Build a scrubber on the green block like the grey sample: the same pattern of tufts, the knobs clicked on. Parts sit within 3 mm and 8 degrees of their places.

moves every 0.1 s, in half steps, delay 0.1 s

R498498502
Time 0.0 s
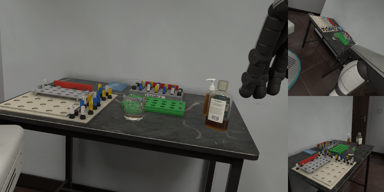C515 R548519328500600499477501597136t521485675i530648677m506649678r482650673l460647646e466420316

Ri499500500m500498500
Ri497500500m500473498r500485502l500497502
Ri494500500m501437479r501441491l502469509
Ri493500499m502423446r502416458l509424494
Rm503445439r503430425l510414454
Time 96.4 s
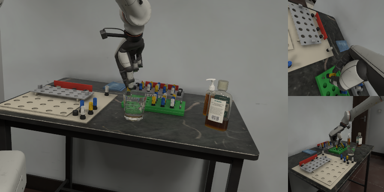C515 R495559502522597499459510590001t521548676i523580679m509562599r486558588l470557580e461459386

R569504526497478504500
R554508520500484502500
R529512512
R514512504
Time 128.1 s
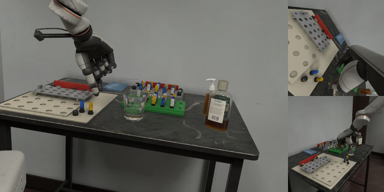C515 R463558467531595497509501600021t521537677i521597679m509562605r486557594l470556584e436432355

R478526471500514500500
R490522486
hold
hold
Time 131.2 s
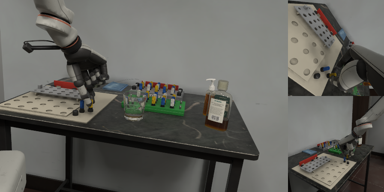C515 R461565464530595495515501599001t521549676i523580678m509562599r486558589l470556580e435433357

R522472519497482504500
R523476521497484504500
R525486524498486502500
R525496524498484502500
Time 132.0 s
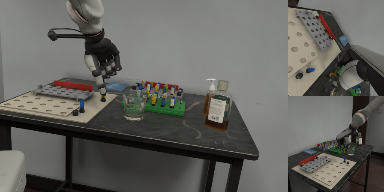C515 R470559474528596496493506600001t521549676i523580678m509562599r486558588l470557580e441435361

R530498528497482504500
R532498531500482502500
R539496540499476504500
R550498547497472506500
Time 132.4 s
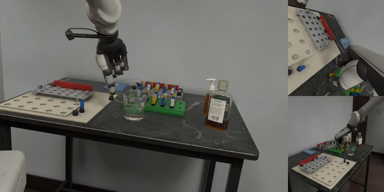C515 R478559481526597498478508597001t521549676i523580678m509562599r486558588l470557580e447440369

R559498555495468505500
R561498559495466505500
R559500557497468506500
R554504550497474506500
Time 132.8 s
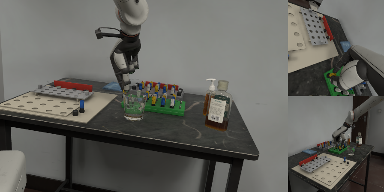C515 R490559494522598499455511589001t522549676i523580678m509562599r486558588l470557580e458453382

R541508538499482504500
R523512521
R511512508
hold
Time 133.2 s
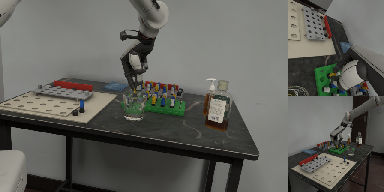C515 R498561501520598500446511583001t522549676i523580678m509562599r486558588l470557580e464462387

R498500500500500500500
hold
R498498498
hold
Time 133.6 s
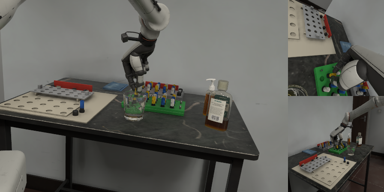C515 R498562501519598500446511583001t522549676i523580678m509562599r486558588l470557580e464463388

hold
hold
R498496498
R496496497
hold
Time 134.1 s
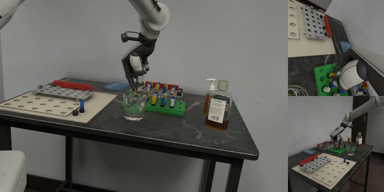C515 R498562501520598500446511583001t522549676i523580678m509562599r486558588l470557580e464463388

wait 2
R500498500
R504502503
R505504505
R505504507
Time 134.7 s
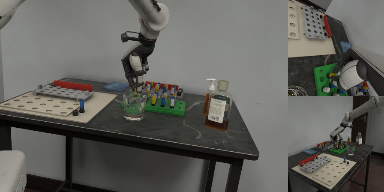C515 R498562501520598500446511583001t522549676i523580678m509562599r486558588l470557580e464464388

R503502506
R501504504
R500504502
R500504502
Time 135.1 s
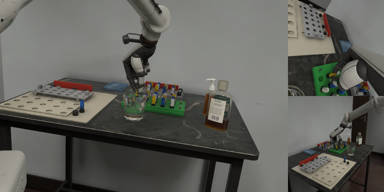C515 R499564503519598500446511583001t522549676i523580678m509562599r486558588l470557580e465466390

R500504500502500498500
R499504496508500497500
R495502489515500496500
R496500485521500493500
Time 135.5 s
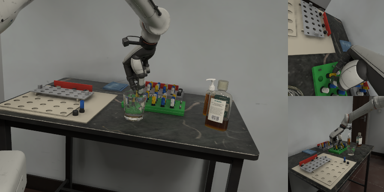C515 R499566503521598503446509584001t522549676i523580678m509562599r486558588l470557580e464463388

R496502483523500493500
R498502486517500494500
R499500494
hold
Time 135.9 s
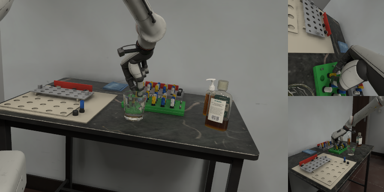C515 R499566502525595517446500584001t522549676i523580678m509562599r486558588l470557580e463457383

hold
R498498498t500503499m500500499l500500499
Rt500501500i500499500l500500499
Rt500499500i500501500m500500501l500500501
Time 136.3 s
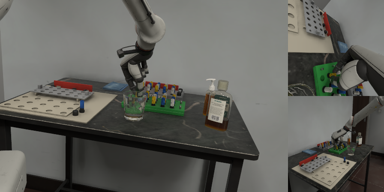C515 R499566502525595516446500584001t521549676i523580678m509563599r486558588l470557579e463457383

R500496498t500499500i500501500m500500501l500500501
R500494498t500498500i500502500
R498490498t500498500i499503500
R487480492t500496500i499505500r500500501
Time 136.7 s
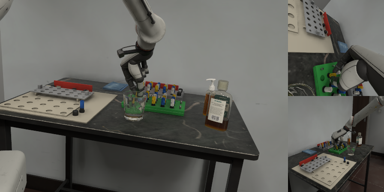C515 R499566502525595516446500584004t521547677i523581678m509563600r486558588l469557580e463457383

R474472486t500491500i499512500m500500502r500500503l501500502
R449474475500498500500t500490500i499513500m500500503l501499503
R425484461500496500500t500494500m500499504r500500503l501499503
R410492453498494500500m500500502r500500503
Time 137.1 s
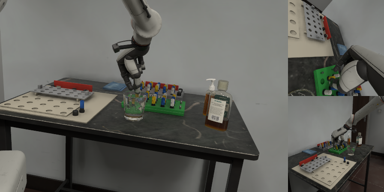C515 R493562499525595517445499584017t521539677i522592678m509563602r486558590l470556582e459452380

R404496448498494500500m499499502r500499502l500500502
R407498439498494500500r500499502l500500501
R413500429498492500500
R422498423498492500500m500500501
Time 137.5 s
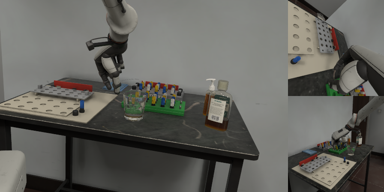C515 R473561488525595518442500581021t521537677i522596678m509562605r486557593l470556584e450442371

R428498420498492500500
R438500425
R450504437498494502500
R464508455498496502500
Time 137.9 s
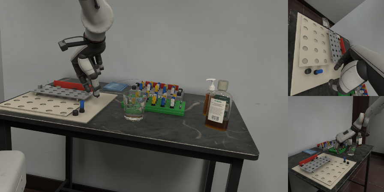C515 R456561470525595519438501578021t521537677i522596678m509562606r486557594l470556584e442433357

R479510473
R491508489
hold
hold
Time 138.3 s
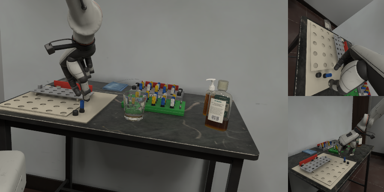C515 R452562465524595519437501577021t521537677i522596678m509562606r486557594l470556584e441432355

hold
hold
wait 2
R500500500
hold
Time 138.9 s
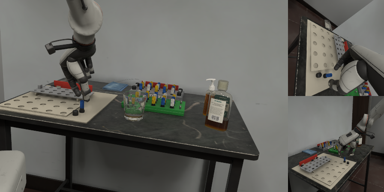C515 R452562466524595519437501577021t521537677i522596678m509562606r486557594l470556584e441432355

hold
hold
R500504500t500505500i500494500
R502512500
R500518498t500505500i500494500
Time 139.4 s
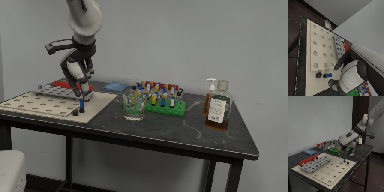C515 R452563466524595519437501577020t521538677i522595678m509562606r486557594l470556584e441433356

R500520498t500504500i501494500
R500516498t500504500i501494500m499500500
R500510498t500504500i501494500
R500504498t500504500i501494500
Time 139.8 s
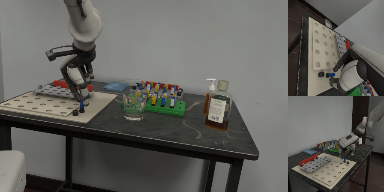C515 R452568466524595519436501577008t521545677i523586679m508562606r486557594l470556584e442434359

Rt500504500i500494500
Rt500504500i500494500m501500500
Rt500504500i500494500
Rt500503499i500496498m501500499r499500499
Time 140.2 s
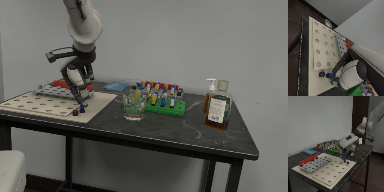C515 R452568466524595519437501577002t521548677i523580679m508562606r486557594l470556584e442434359

Rm500500496r499501497l500500498
Rr500500496l500500496
Rm500500496r500500496
R500490500m500500496r500501497l501501497
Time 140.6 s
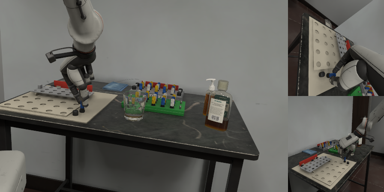C515 R452568466524595519437501577002t521548677i523580678m509562602r486557591l469556582e442434359

R502474502
R512460514498500502500
R530452532496500501500
R551464551492502503500
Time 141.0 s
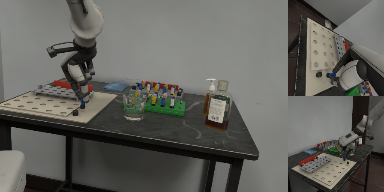C515 R454562468523596518436501577002t521548677i523580678m509562599r486558588l470557579e442433358

R570482566490502503500
R581496572490502503500
R588498567492502503500
R591496555492502503500
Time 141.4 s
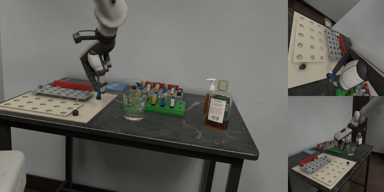C515 R469559482522597510437506578002t521548677i523580678m509562599r486558588l470557579e451442371

R597496544492502501500
R594500535494502501500
R581504527496502501500
R560508518498502500500
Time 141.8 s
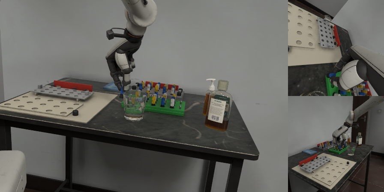C515 R490559491519598502438510578002t521548677i523580678m509562599r486558588l470557579e461454381

R533512509
R514510504
R504502501
hold
